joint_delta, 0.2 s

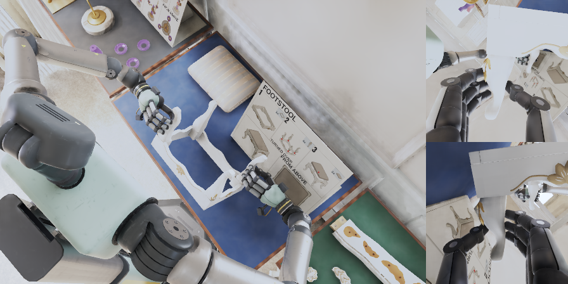R joints 28 59 -76 80 -3 64 -9, 440 -194 117, 15 99 -2, -71 12 70, 24, tips 0 -23 144, 23 21 146, 0 19 146, -23 20 147. L joints 53 68 -96 110 -9 54 -6, 354 100 244, -17 -98 -1, 71 -12 -70, 24, tips 0 21 144, 23 -25 147, 0 -21 147, -23 -17 145. Torso joints 824. Base. Camera 124 -416 1379, 23 30 -93, 67 -74 -7

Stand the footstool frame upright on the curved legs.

R474492522493464502588485t500531485i500483494m500484494r500482493 L494493537490486510639485t500472487i500520494m500518494r500511496 B500500500
